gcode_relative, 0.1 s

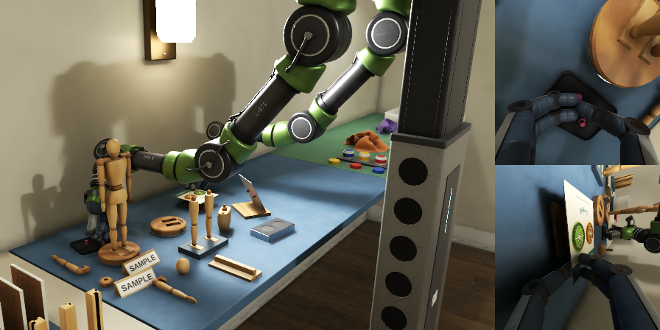R 636 0 38, -9 89 -44, -4 44 90, 0, tips 0 -7 145, 12 9 147, -12 9 147. L 602 410 10, -5 11 -99, -42 90 12, 0, tips 0 7 130, 12 -7 131, -12 -6 130. Base. Camera -389 1140 594, 55 -78 -29, -81 -58 3

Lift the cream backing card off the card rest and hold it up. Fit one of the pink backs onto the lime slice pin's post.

T1 G91 G1 X0.1 Y1.2 Z5.1 A4.1 B0.6 C0.0 S0.0
T2 G91 G1 X0.1 Y0.0 Z4.3
